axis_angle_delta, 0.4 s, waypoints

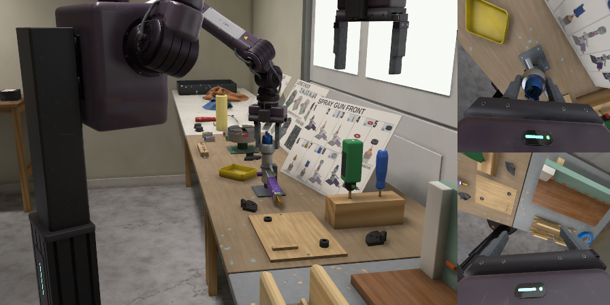R 305 -531 441, 0 0 -100, 0 -100 0, 110. L 532 21 156, 0 0 -100, 54 -84 0, 51. Base. Camera -362 -1087 505, 54 80 -26, 83 -56 -1

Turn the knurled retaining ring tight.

right position: -0.1 0.0 0.0
left position: -0.1 0.0 0.0; rotation: 0.04 0.03 -1.00 1.5; gripper: 6.6
base: 0.0 0.0 0.0
